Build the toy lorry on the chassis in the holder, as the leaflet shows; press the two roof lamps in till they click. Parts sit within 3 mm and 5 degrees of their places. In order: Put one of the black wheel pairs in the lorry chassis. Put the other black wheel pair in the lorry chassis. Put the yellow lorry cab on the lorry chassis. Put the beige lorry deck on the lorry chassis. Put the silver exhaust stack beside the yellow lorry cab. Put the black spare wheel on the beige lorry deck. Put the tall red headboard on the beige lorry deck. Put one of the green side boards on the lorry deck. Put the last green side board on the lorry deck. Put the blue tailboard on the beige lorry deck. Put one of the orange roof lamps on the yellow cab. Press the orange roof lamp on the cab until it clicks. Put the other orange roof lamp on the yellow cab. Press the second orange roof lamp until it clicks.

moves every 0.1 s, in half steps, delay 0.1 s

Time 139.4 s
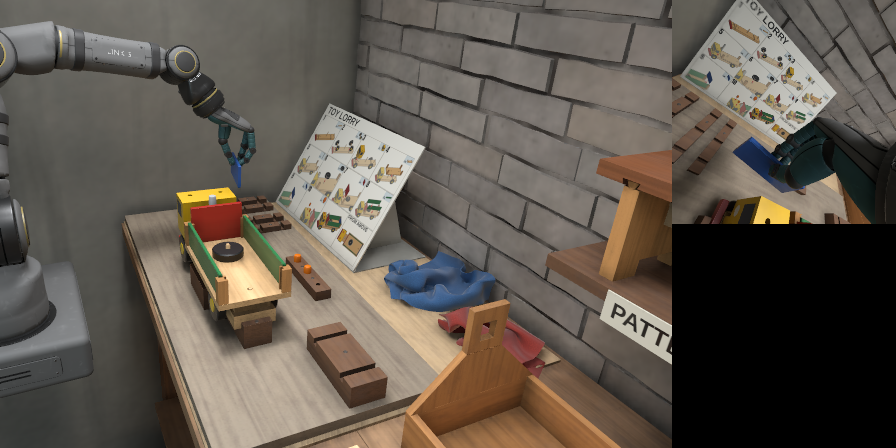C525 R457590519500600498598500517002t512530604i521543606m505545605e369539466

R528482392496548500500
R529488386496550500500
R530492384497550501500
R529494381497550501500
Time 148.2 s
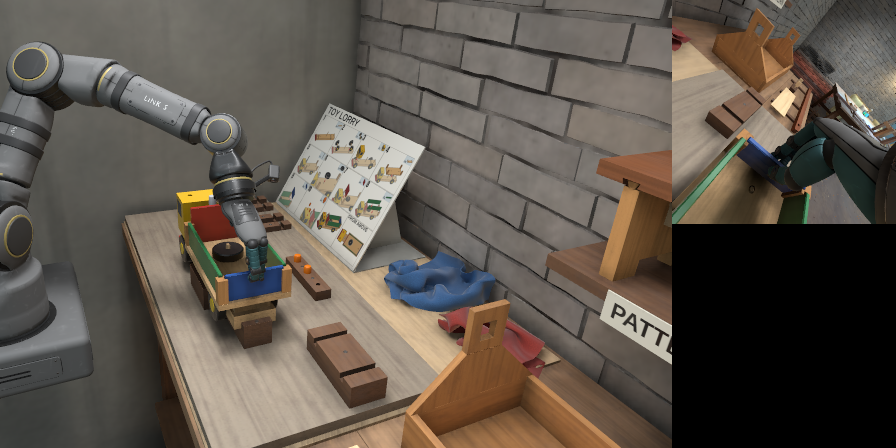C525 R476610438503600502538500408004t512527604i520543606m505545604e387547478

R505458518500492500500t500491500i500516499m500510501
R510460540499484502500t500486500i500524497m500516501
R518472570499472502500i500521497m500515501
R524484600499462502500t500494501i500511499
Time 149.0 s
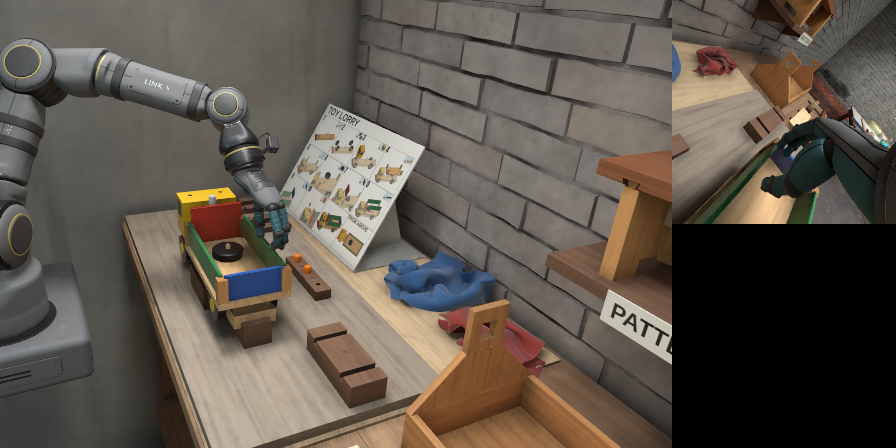C525 R480603457502600501560500420039t512513605i520566605m505564605e383546477

R530530629499450502500
R528554624499452502500
R527574621500452500500
R527586618500454500500
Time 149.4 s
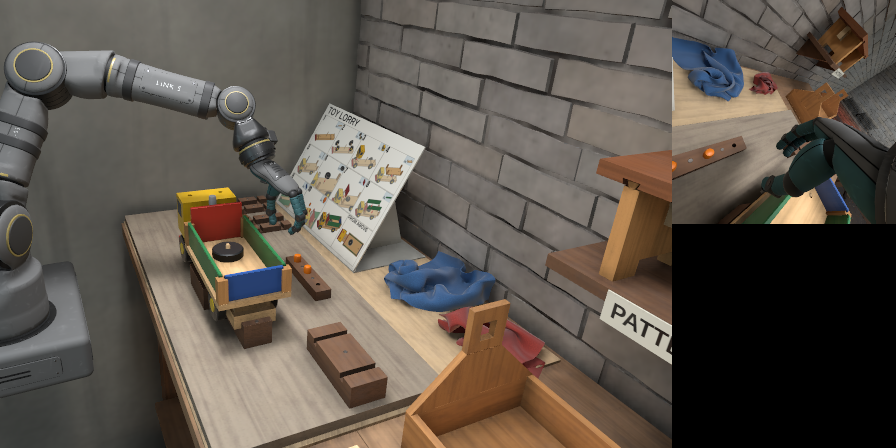C525 R485606478500600500580500440038t512514605i520564605m505565605e385548479

R524592608500456500500
R522592594500462500500
R517578568500472500500
R510560540
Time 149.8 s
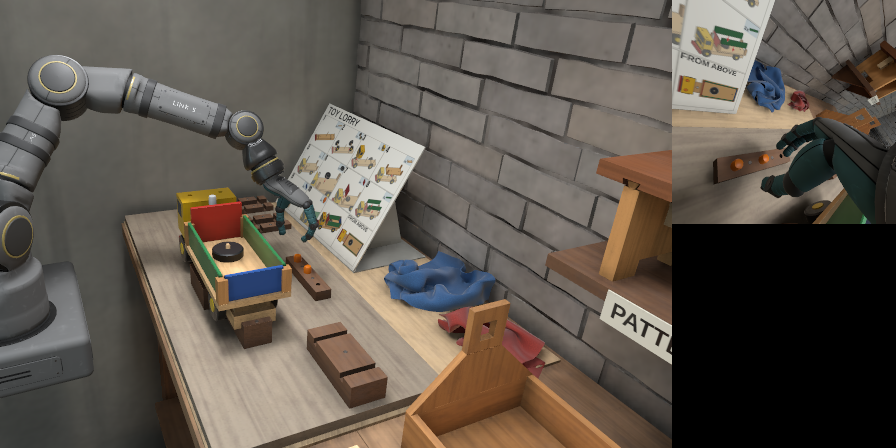C525 R488620496500600499592500461038t512514605i520564605m505565605e390554485

R505538518
R502520505
hold
hold
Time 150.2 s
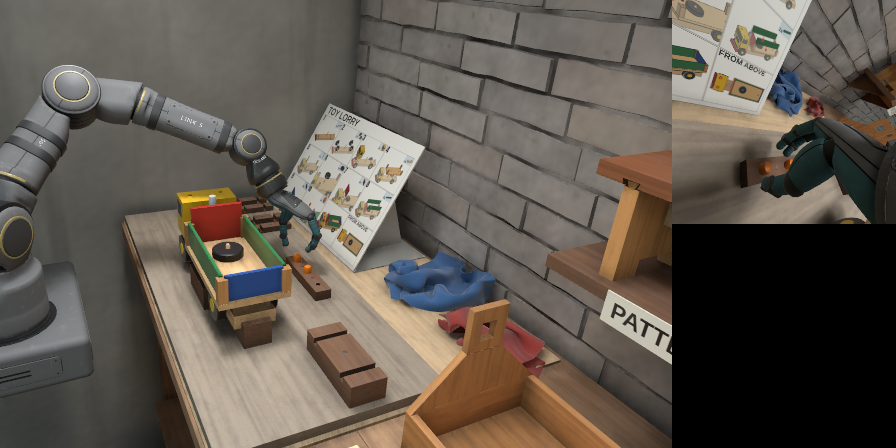C525 R490628501500600499595500467038t512514605i520564605m505565605e392557487

hold
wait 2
R501504498502498501500t501507499i500495500m500495500
R501512498
R502518496i500495500
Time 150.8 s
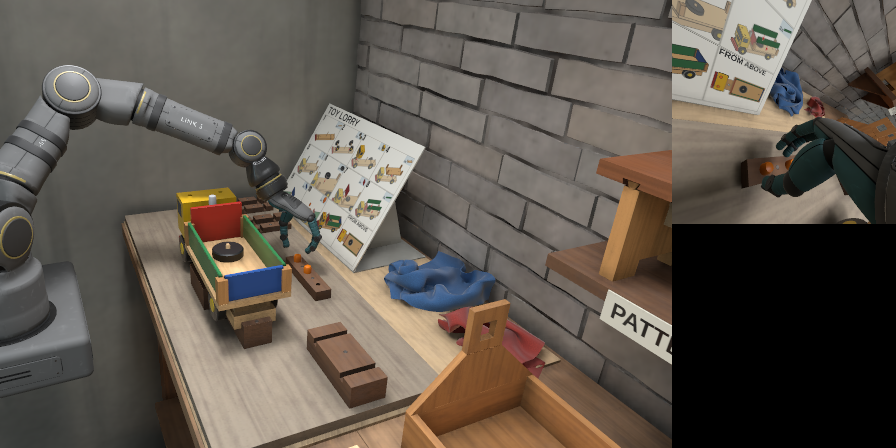C525 R490628501500600500595500468033t513516605i520562605m505562605e392557487

R502522496t500504500i500495500m500495500
R501522498t500503500i500495500m500495500
R501520498t500503500i500495500
R500514500t500504500i500495500m500495500
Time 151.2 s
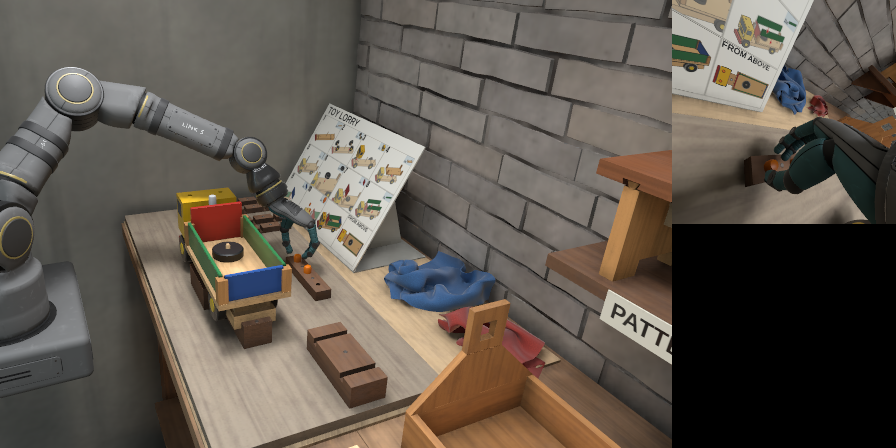C525 R490632501500600500595500468022t513522604i520556605m505556605e393558488

R501510498i500495500m500495500
Rt499504500i500495500m500495500
Rt499504500i500495500m500495500
Rt500504500i500495500m500495500
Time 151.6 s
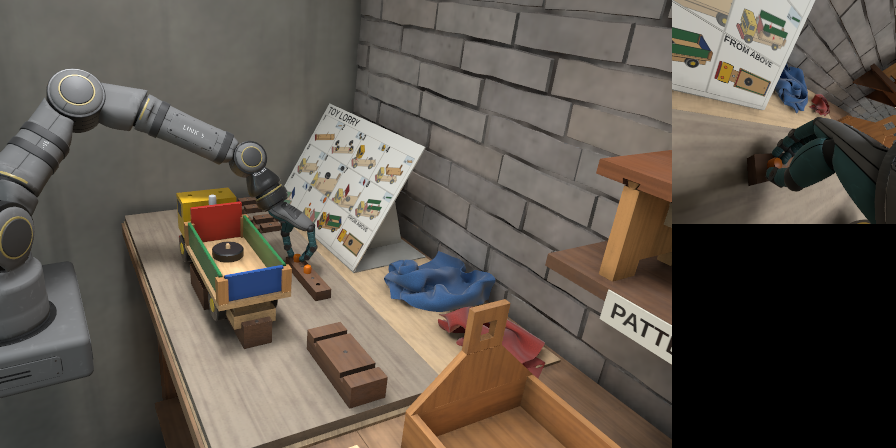C525 R490634501500600500595500468013t513526604i520550605m505551605e393559488

Rt500499500i500494500m499500500
Rt500503499i499498499m500499499
Rt500505499m500499499
R500496500t501507499i499499499m500497499
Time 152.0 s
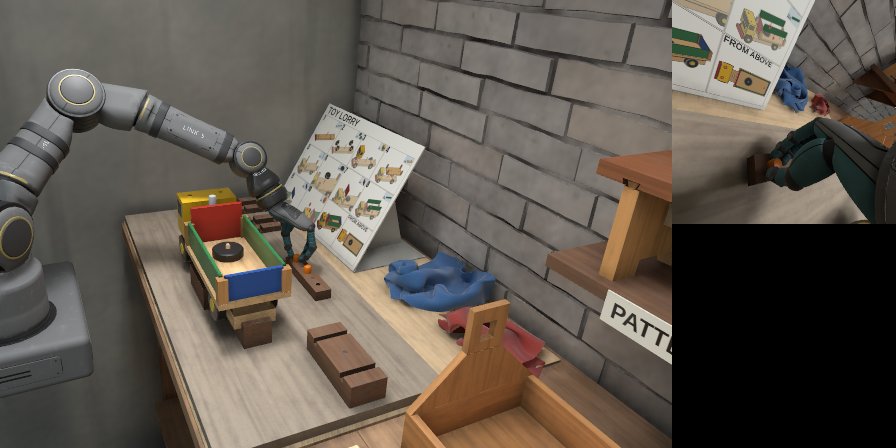C525 R490634501500600500595500468011t513525605i521548606m505550605e393559488

R500486500
R498466499i500497499
R494444499e488474479
R477424502
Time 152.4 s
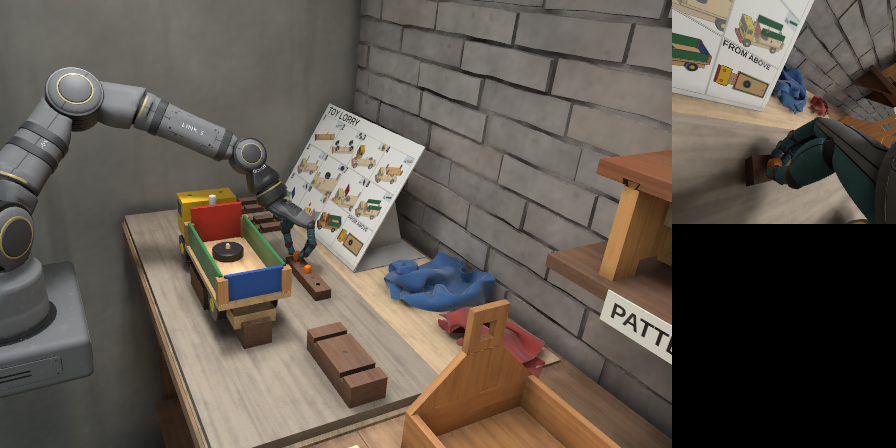C525 R490631501500600500595500468010t513527605i521548606m505550605e393558488

R453410507
R431402512
R414400513
R407398514
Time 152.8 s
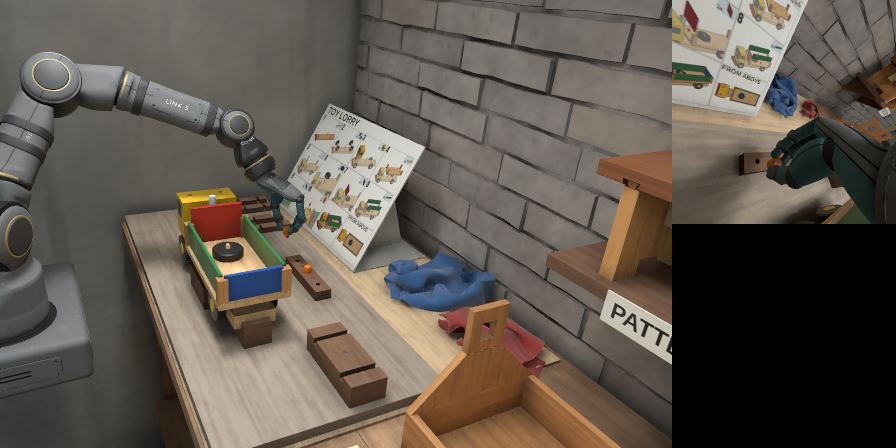C525 R480615503500600501595500468009t513527605i521548605m505549605e383550482

R403396514
R400402515
R395414517e434462434
R398436516e438470438
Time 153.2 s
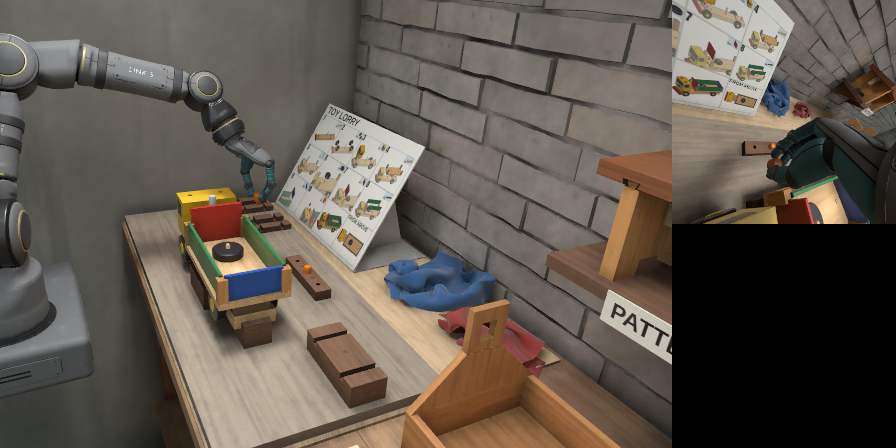C525 R465599505500600501595500468009t513527605i521548605m505549605e371543473

R402460516
R422486512
R448508507
R474516503
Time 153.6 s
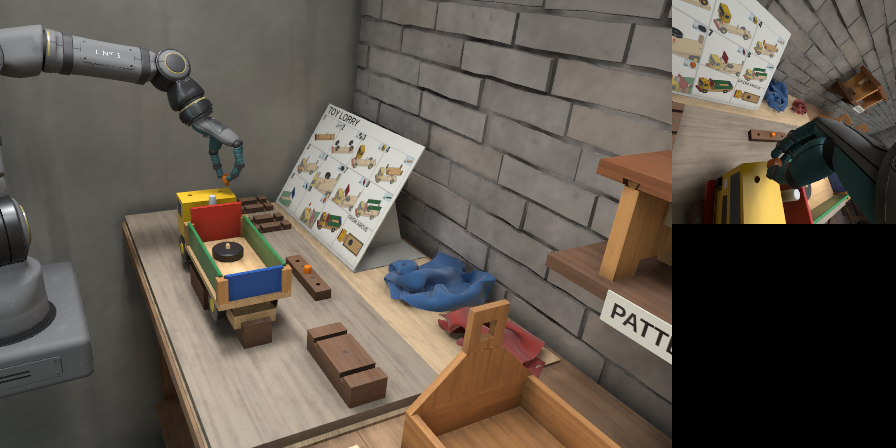C525 R451595508500600501595500468009t513527605i521548605m505549605e363540466

hold
hold
R500502500
hold
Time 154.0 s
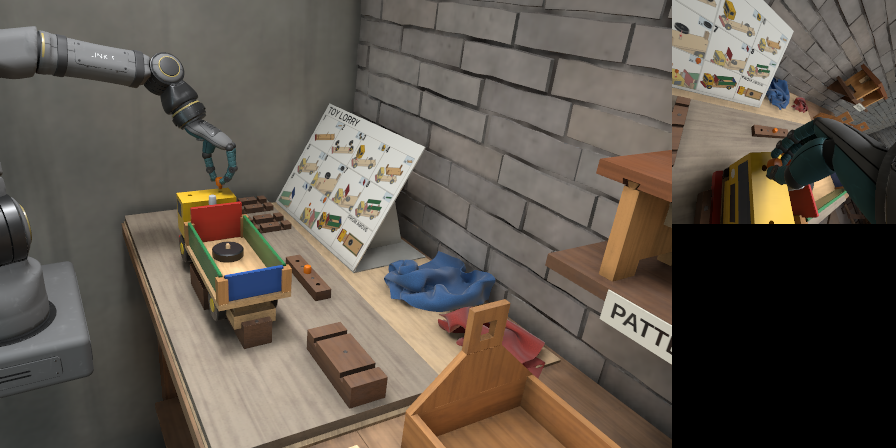C525 R450597508500600500595500468009t513527605i521548605m505549605e362541466

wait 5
R503502499
R503504499
R504506500498500499500
R503508499
R502510501
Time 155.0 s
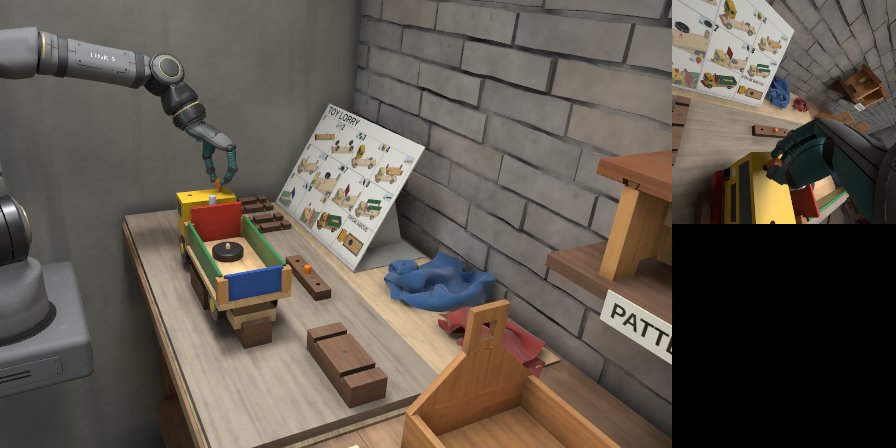C525 R450597508500600500595500468009t513527605i521548605m505549605e362541467

R500512500
R503512499
R503512499
R503510499
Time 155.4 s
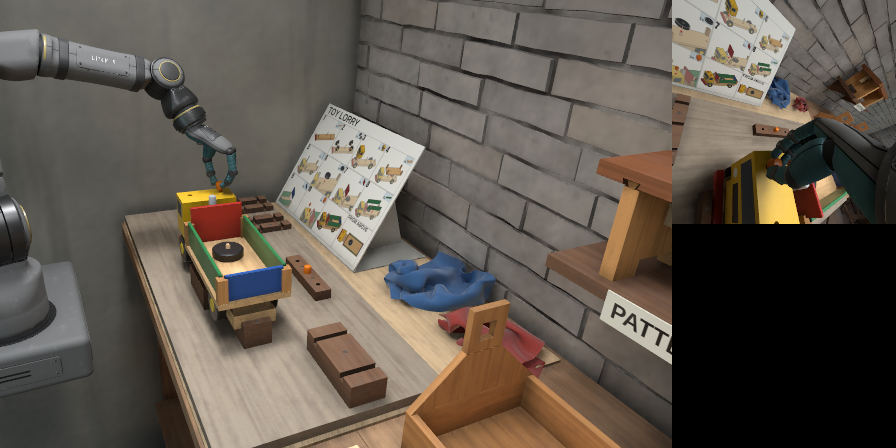C525 R450599508500600499595500468009t513527605i521548605m505549605e362541468

R503512499
hold
R501506498
R501504498
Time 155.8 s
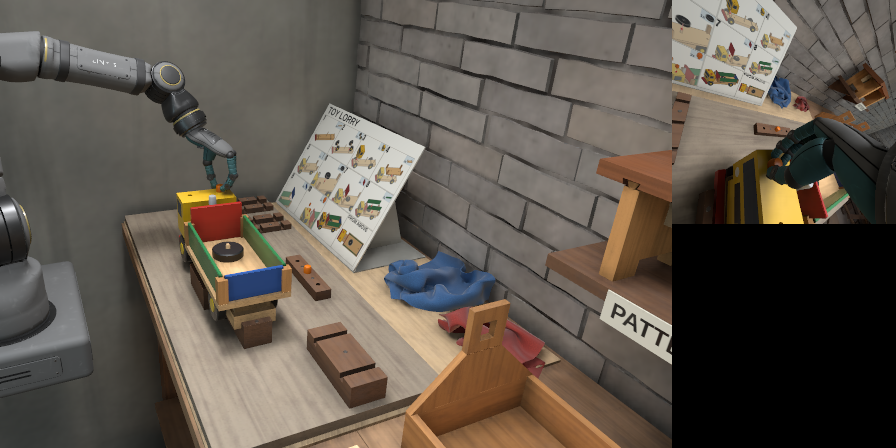C525 R450601508500600499595500468010t513527605i521548605m505549605e362541468

hold
hold
Rt500503499i499499500m500499500
R501502498t500501500i500500501m500500501
R501500498t500499500i500501500m500501500
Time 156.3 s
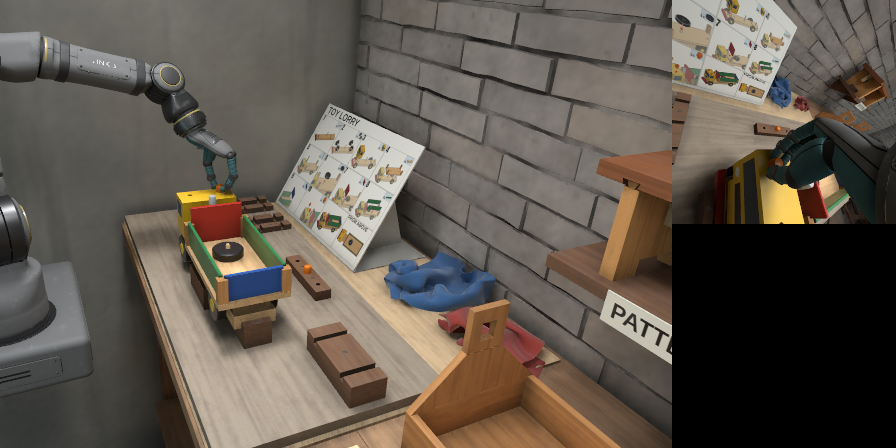C525 R450601508500600500595500468010t513527605i521548605m505549605e362541468

R501498498t500498500i500501499m500502499
R503496499t500497500i500502499m500503499
R503494499t500497500i500503500m500503500
R504492497t500495500i500508500m500506500
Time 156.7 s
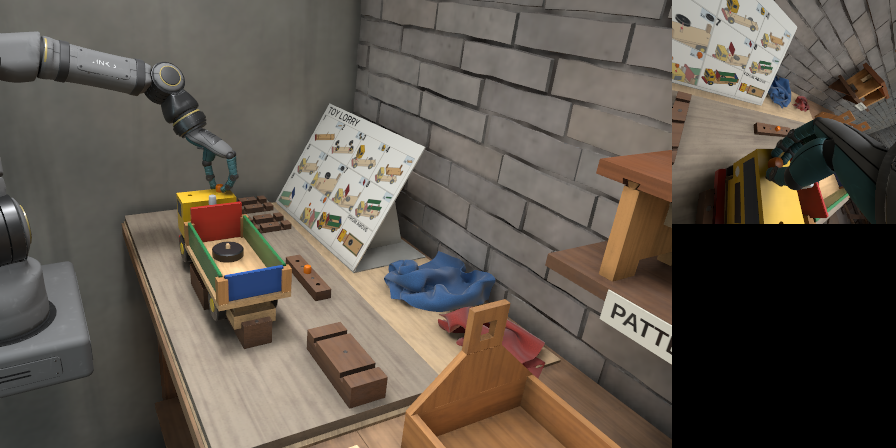C525 R450601508500600499595500468013t513525605i521550605m505551605e362541468

R506488496502500501500t500497499
R508486497i499505500
R511486496
R512488497
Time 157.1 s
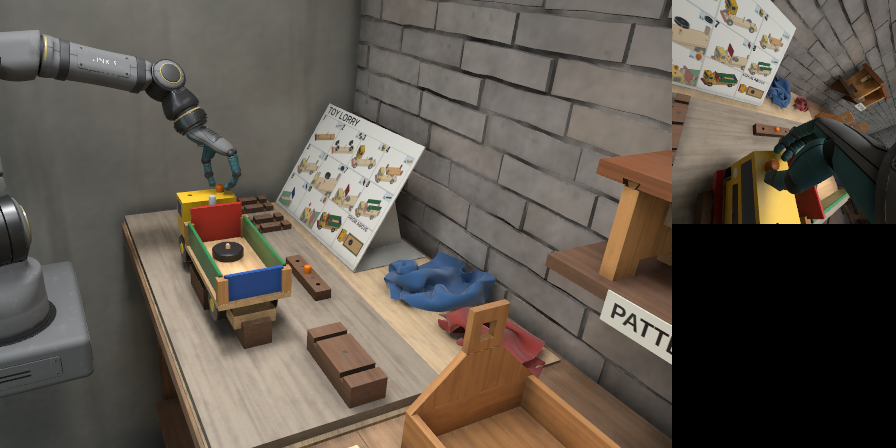C525 R450599508500600500595500468024t513521604i521557605m505557605e362541468

R513492495
R515494496
R516496494
R516498494
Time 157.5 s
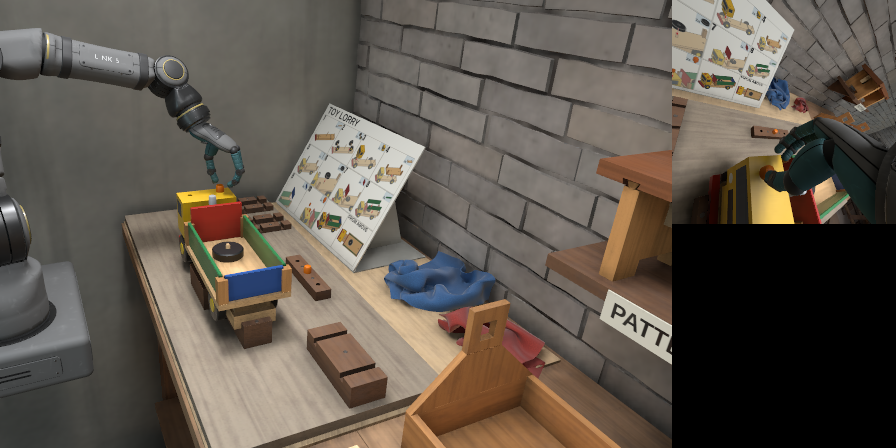C525 R452598507500600500595500468024t513521604i520558605m505557605e363541468

R513502495
R511504496
R508508497
R504508497
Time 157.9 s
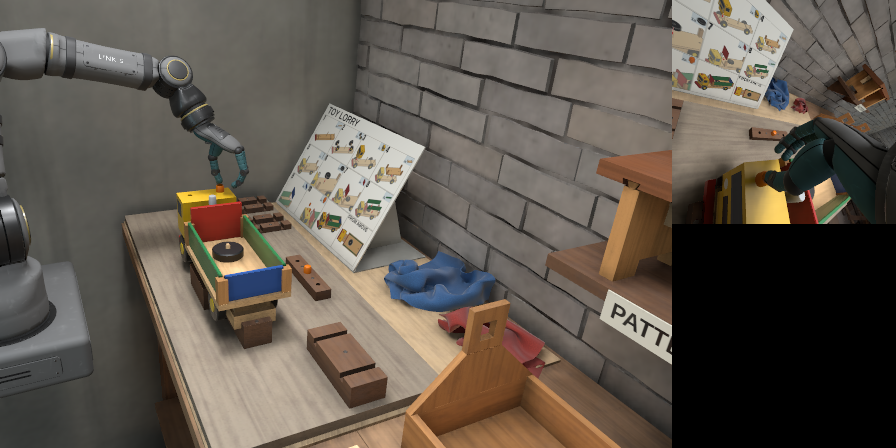C525 R454598507500600500595500468024t513521604i520558605m505557605e365541468

R501512498
R501516498t500501501
R502518496
R502520496
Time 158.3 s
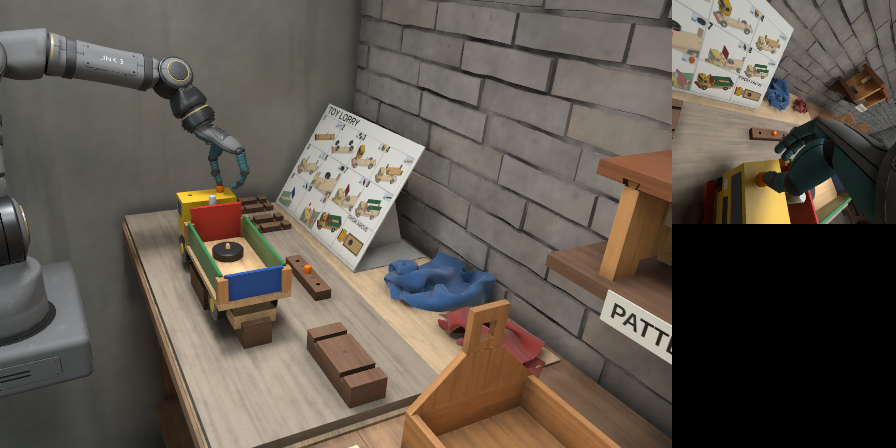C525 R454598507500600500595500468025t513520604i520558605m505557605e365541468

R504500500t500502500
Rt500502500
hold
R503502499
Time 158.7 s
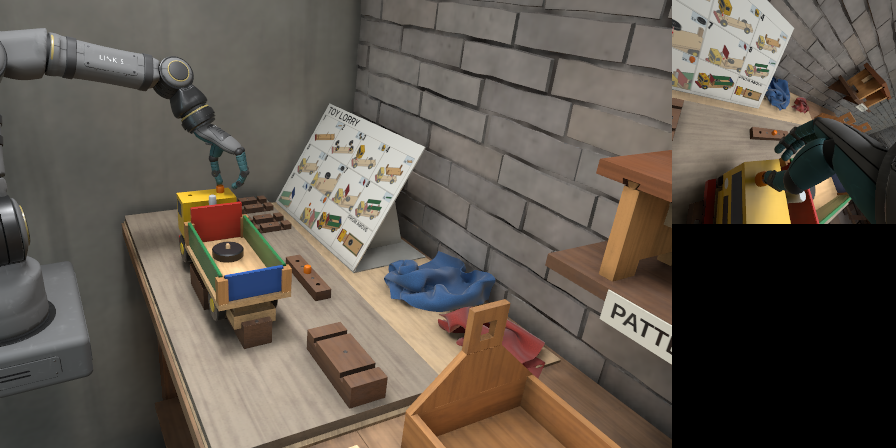C525 R454598507499600500595501468024t513521605i520558605m505557605e365541468

hold
hold
R504490497t500499500i500503500m500503500
R506480496t500493500i500507500m500507500
R517472492500496500500
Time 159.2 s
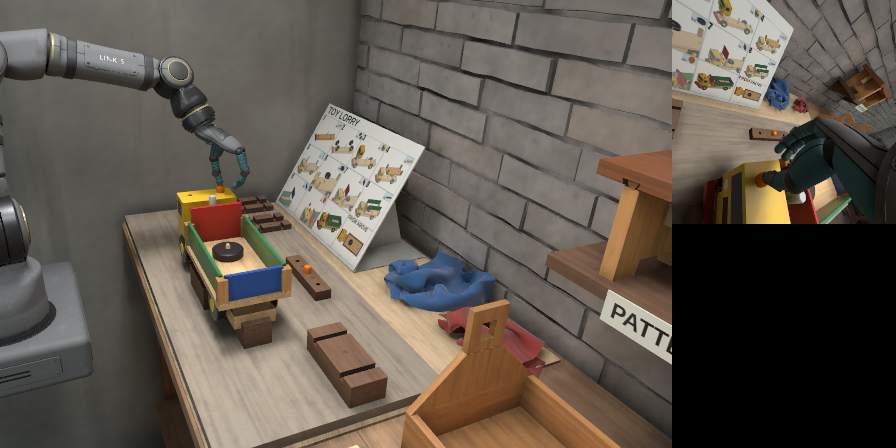C525 R454598507500600500595500468026t513520605i520559605m505559605e365541468

R533474487500492500500
R560492475500484500500
R585514465498478499500
R603540455498472499500
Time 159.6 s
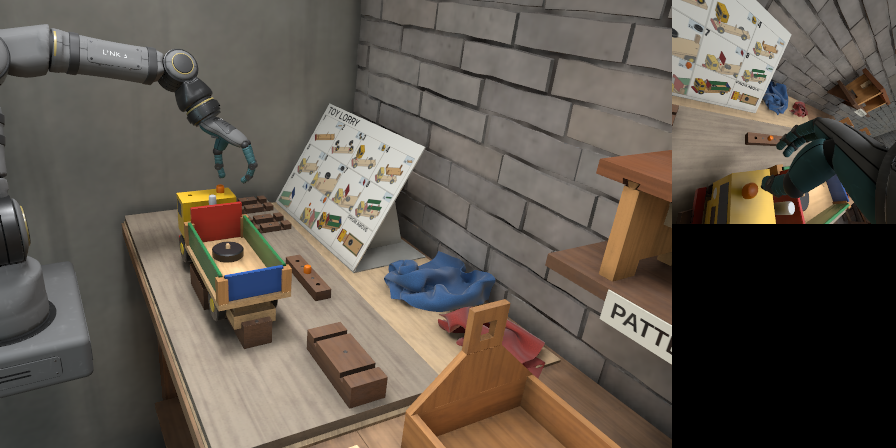C525 R458594505500600500596500472038t513514605i520564605m505564605e367540467

R611556452500470500500
R608572453501470498500
R603586455501472498500
R596596459501474498500
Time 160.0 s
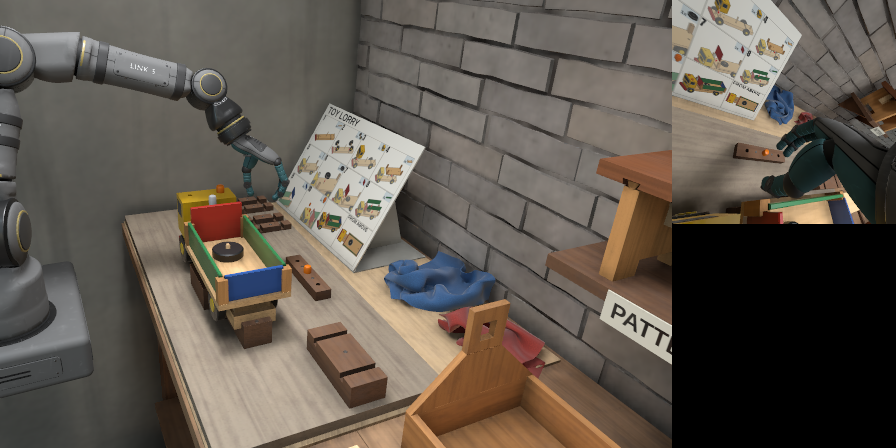C525 R475602498499600499599501487038t513514605i520565605m505564605e378540468

R592602459501476498500
R583600464503478499500e585532517
R571594467503482499500e576534516
R551576475503488499500e557530515
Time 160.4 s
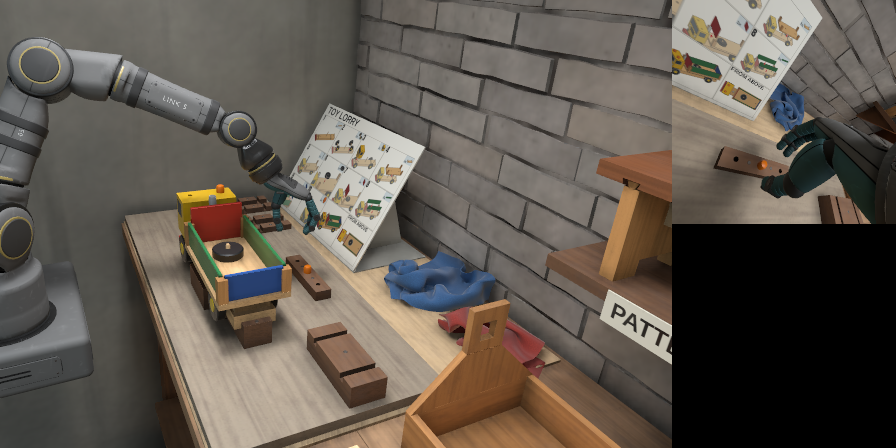C525 R489617492500600499600500500038t513514605i520565605m505564605e391545472

R532558484501492498500
R514534493
hold
hold
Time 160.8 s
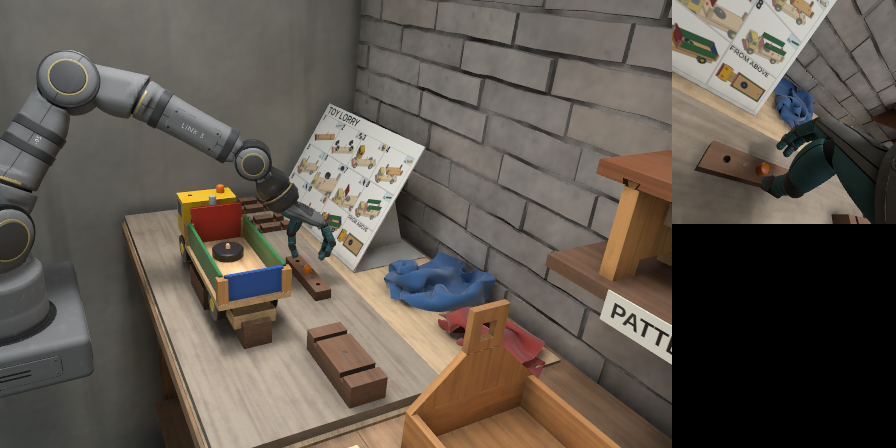C525 R496627489500600499600500506038t513514605i520565605m505564605e399549474

hold
R501500498
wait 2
R500506500t500506500i500495500m500495500
R499514502
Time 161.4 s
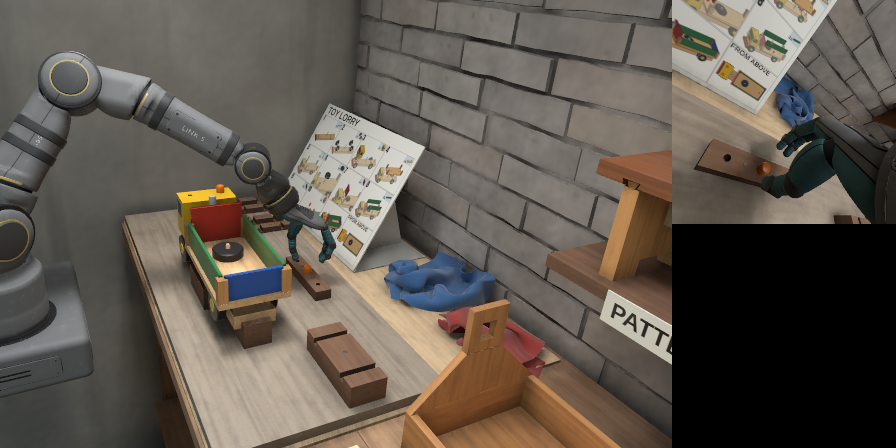C525 R496628489500600499600500506038t513514605i520565605m505564605e399549474

R497520501501500503500t500506500i500495500e503510512
R497524501t500505500i500495500m500495500
R498522499t500505500i500495500
R500520500t500505500i500495500m500496500
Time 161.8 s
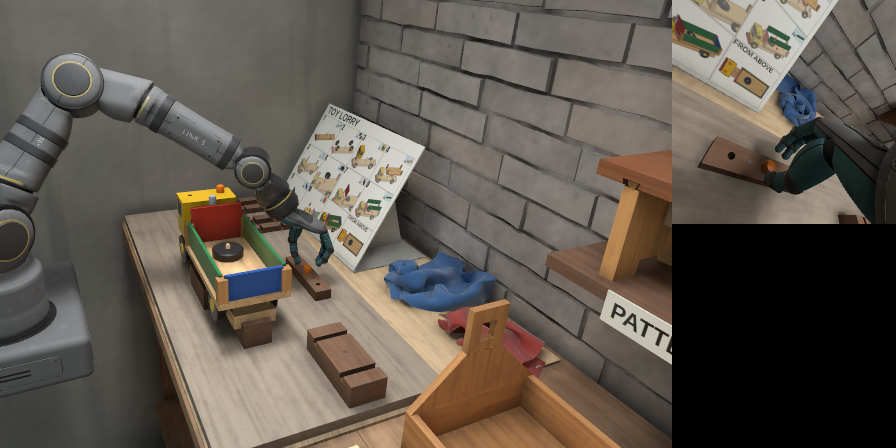C525 R495631490500600500600500507026t513520605i520559605m505559605e399550475

R501516498t500505500i500495500m500495500e501510512
R500512500t500504500i500495500
R500508500t500505500i500495500m500495500
Rt500505500i500494500m500495500
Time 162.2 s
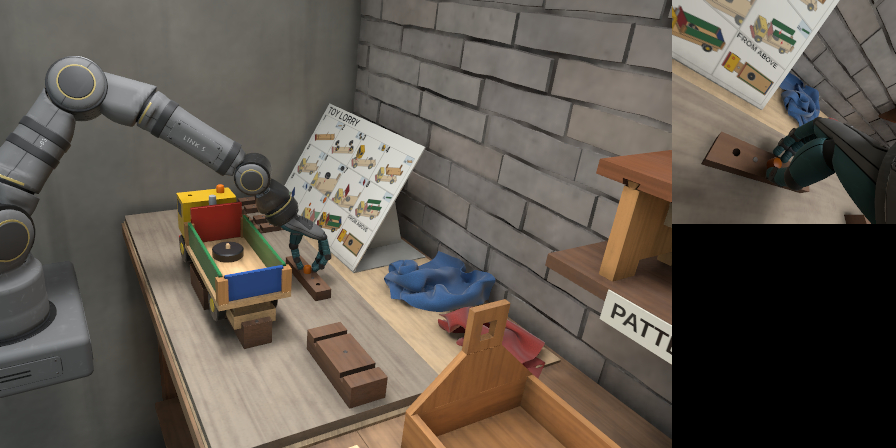C525 R495633490499600500600501506015t513526605i520553605m505553605e400551477

Rt500503500i500494500m500495500
R501500498t500503499i500498499m500499499
Rt500505498
hold
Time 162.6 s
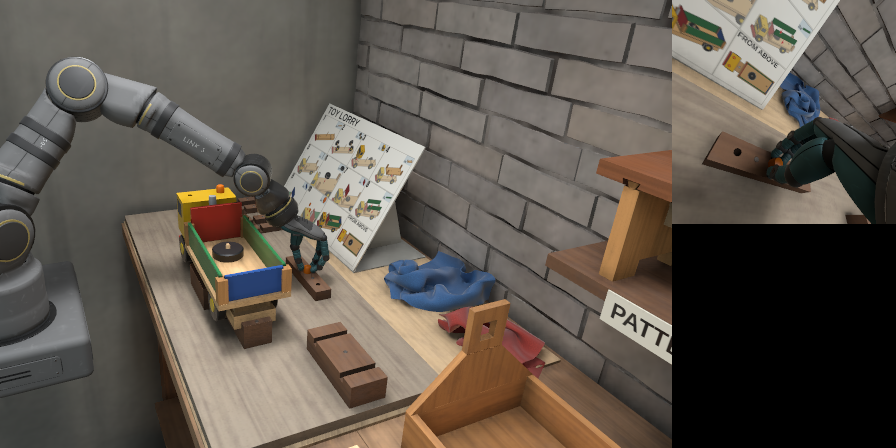C525 R495634490499600500600501506010t513527605i520549606m505551605e400552477

Re496506509
R501500498m500498499e491514524
Re486524540
Re482534549
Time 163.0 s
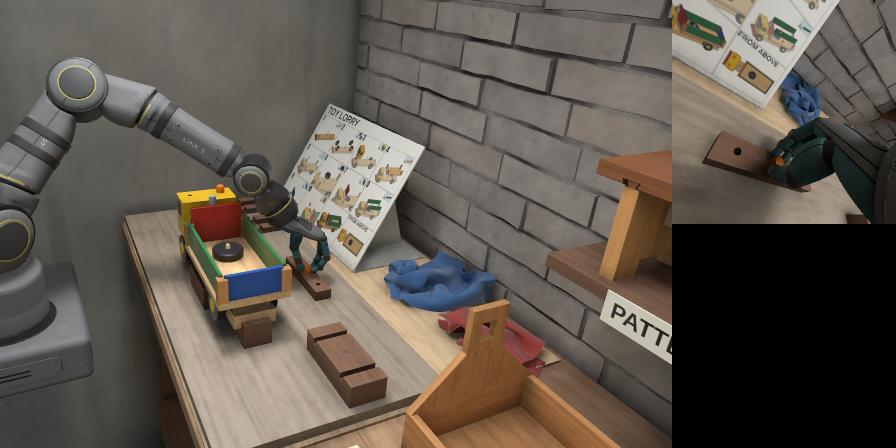C525 R495634489499600500600501506010t513528604i521550605m505552605e399552478

Re481542555
Re479552559
R502496501e482552553
R502486501e483536536
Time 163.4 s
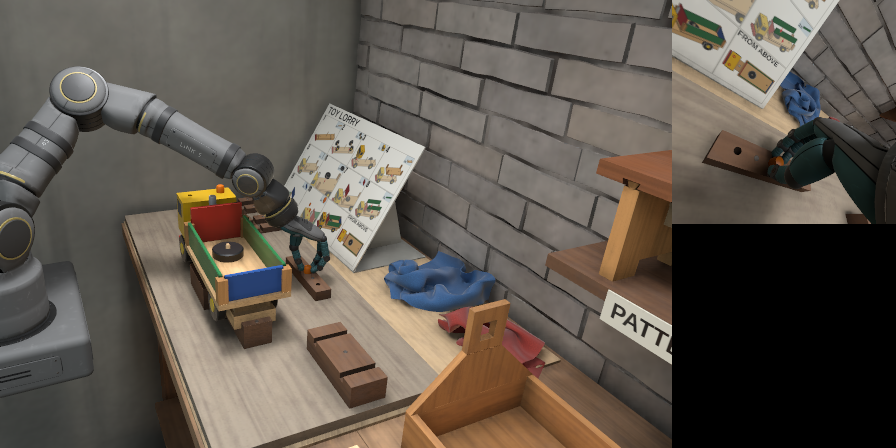C525 R495634489499600500600501506010t513528604i521550605m505552605e397558486

R500470500
R496448500
R483430503
R461414508
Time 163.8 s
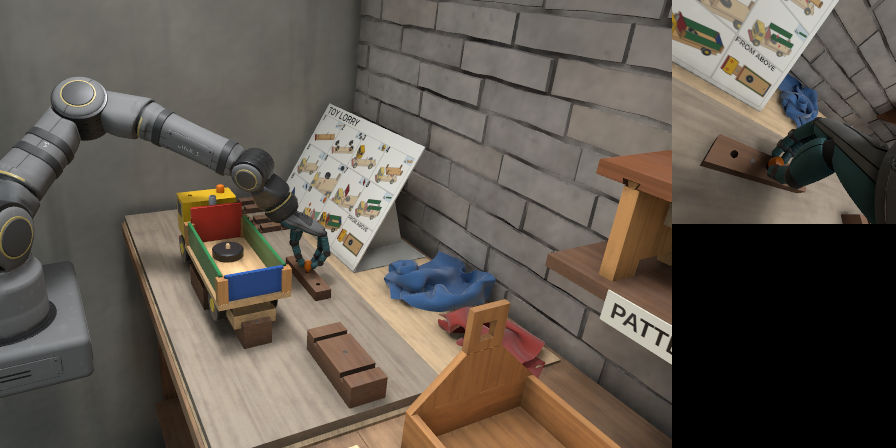C525 R495630490499600500600501507010t513528604i521550605m505552605e394562491

R439406512
R423400515
R413396517
R410396518
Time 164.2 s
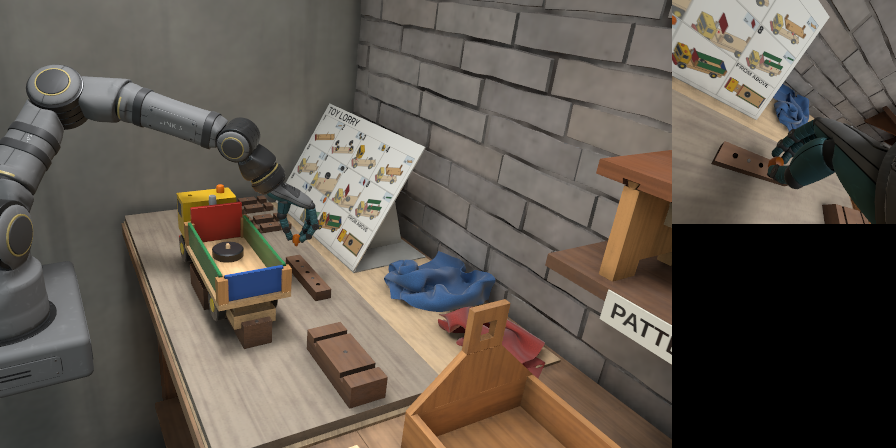C525 R487616491500600500600500507010t513528604i521550605m505552605e384557490

R406398518e400490491
R401408518
R393422521
R383446525
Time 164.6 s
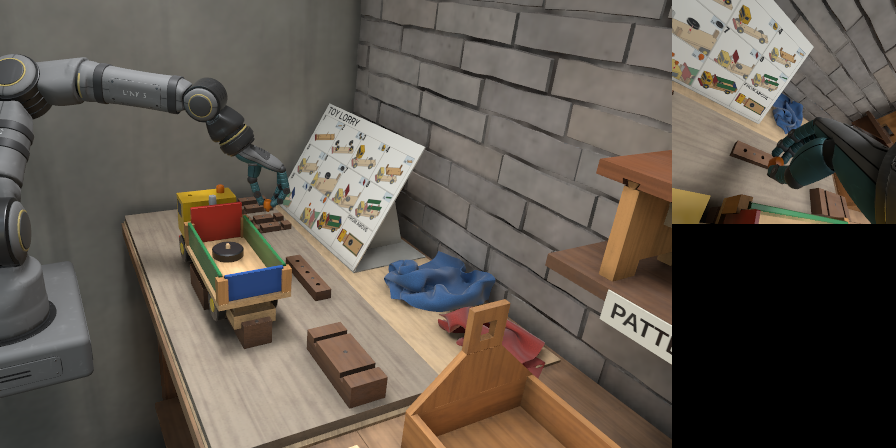C525 R473600494500600500600500507010t513528604i521550605m505552605e368554488

R373470527e382536489
R368486527e381546486
R374498525e387554483
R391504522t501503499i499497499m500498500e404554484
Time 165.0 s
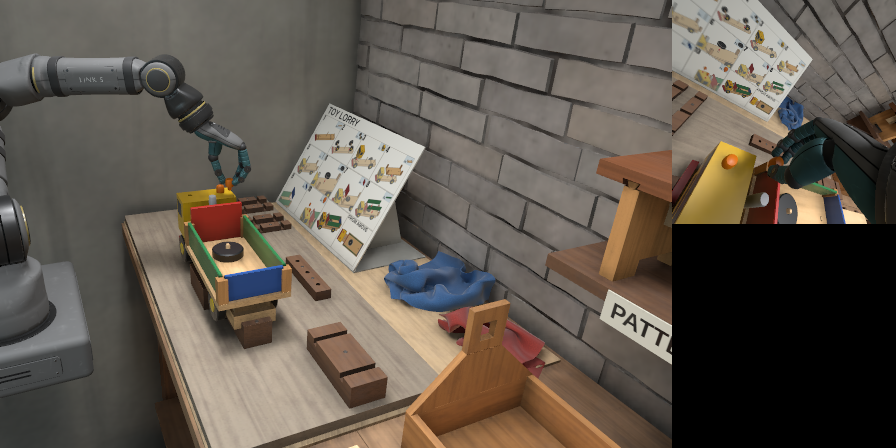C525 R453593499500600500600500507010t513528604i521550605m505552605e350559486

R415512516e427554490
R445520510
R471522504
R488516501
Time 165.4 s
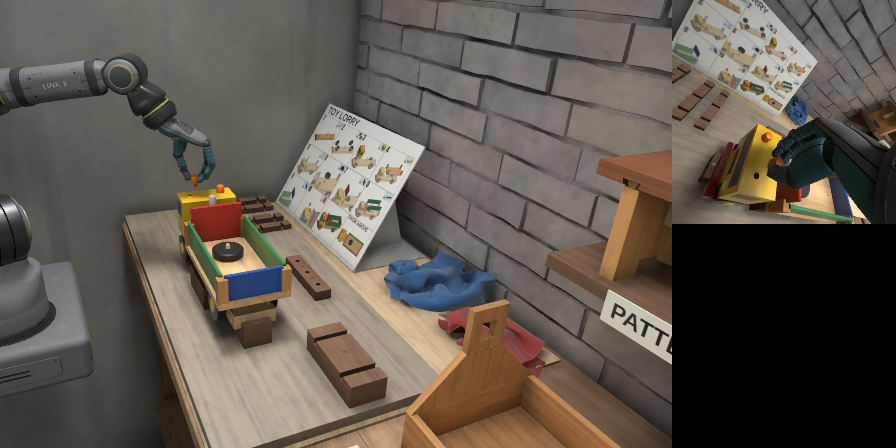C525 R438595502500600500600500506010t513528604i520550605m505551605e337567484

hold
hold
hold
hold
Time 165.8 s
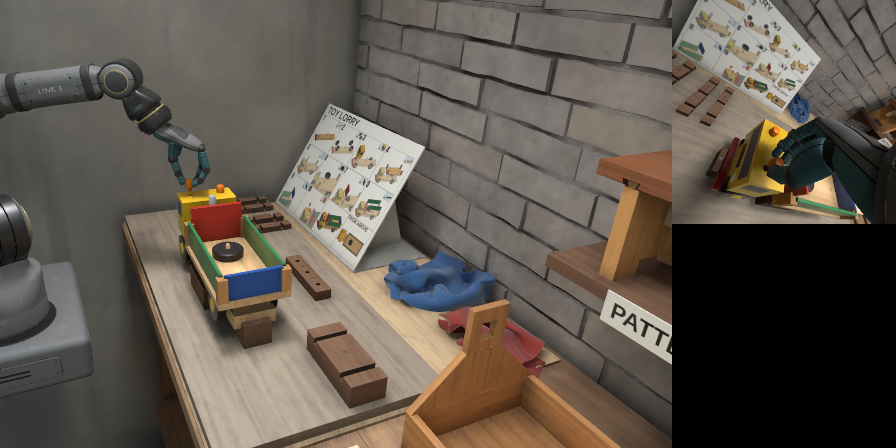C525 R436597502499600500600501506010t513528604i520550605m505551605e336568484

R503500499
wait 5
R503502499496500498500
R502504501493500497500
R502508501491500496500
R500510500
R501512498
